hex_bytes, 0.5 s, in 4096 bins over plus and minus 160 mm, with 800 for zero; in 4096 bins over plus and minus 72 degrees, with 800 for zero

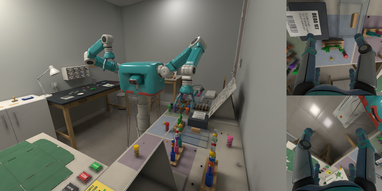R -261 98 1084, 0 100 0, 85 0 -53, 126, tips 0 -73 123, 72 0 123, 0 72 123, -72 0 123. L 257 321 805, -6 99 -9, 25 -8 -97, 126, tips 0 70 124, 70 0 126, 0 -71 124, -74 0 122. Base. Camera 496, -1 29 96, 100 5 0

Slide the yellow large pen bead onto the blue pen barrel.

8008008008008008000008008008008008008008008008008008008007EE7F380B80180080725980075E8077658007FE8008A78058B8800808800800800
